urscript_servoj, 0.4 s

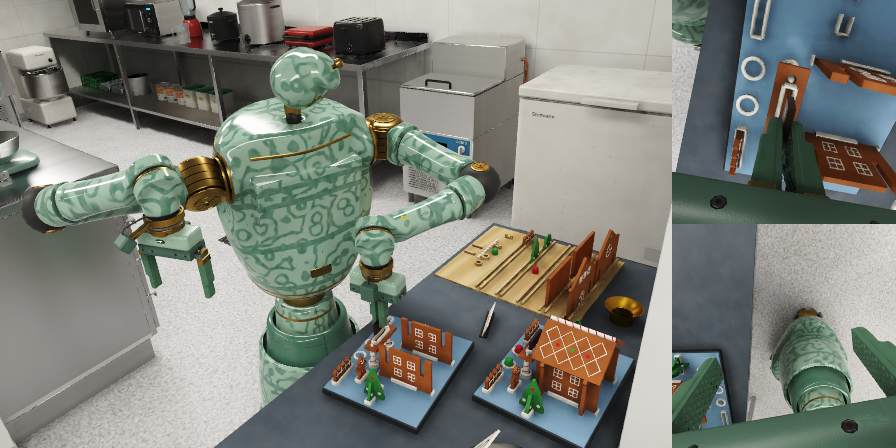R joints 152 80 -117 126 158 -131 144, 361 -361 322, 0 0 -100, -76 -65 0, 110. L joints 94 16 -94 105 114 -104 61, 426 13 123, 0 0 -100, 87 48 0, 5. Torso joints 258. Base. Camera 1267 -449 871, -81 37 -47, 45 89 -9
servoj([2.6513, 1.3909, -2.0365, 2.2011, 2.7632, -2.2834, 2.5102]) # right
rq_move(0) # right
servoj([1.6366, 0.2792, -1.6391, 1.8287, 1.9979, -1.8156, 1.0632]) # left
rq_move(243) # left
set_torso([0.258])
set_base([0.000, 0.000, 0.0000])

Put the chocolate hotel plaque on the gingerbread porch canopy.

servoj([1.6281, 0.2799, -1.6407, 1.8258, 1.9870, -1.8116, 1.0578]) # left
rq_move(241) # left
set_base([0.000, 0.000, -0.0003])
